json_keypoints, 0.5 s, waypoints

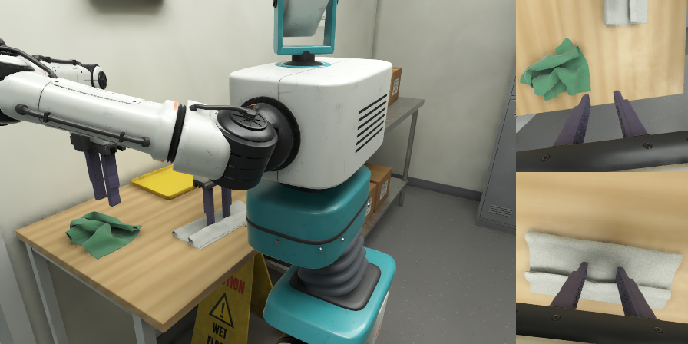R 352 -82 14, 0 0 -100, -14 -99 0, 51. L 457 181 168, 0 0 -100, -100 5 0, 42. Base. Camera -230 632 536, 49 -78 -38, -85 -53 -1
{"right": {"points": [351.4, -81.9, 133.9, 357.0, -46.8, 13.9, 346.9, -116.9, 13.8]}, "left": {"points": [457.2, 180.7, 288.1, 426.3, 182.5, 168.1, 487.9, 179.4, 168.1]}, "base": [0.0, 0.0, 0.000]}

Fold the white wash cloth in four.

{"right": {"points": [352.1, -82.6, 126.9, 356.6, -49.8, 6.9, 347.0, -116.0, 7.0]}, "left": {"points": [457.8, 180.5, 287.9, 427.1, 182.5, 167.9, 488.7, 179.2, 167.9]}, "base": [0.0, -0.1, 0.000]}
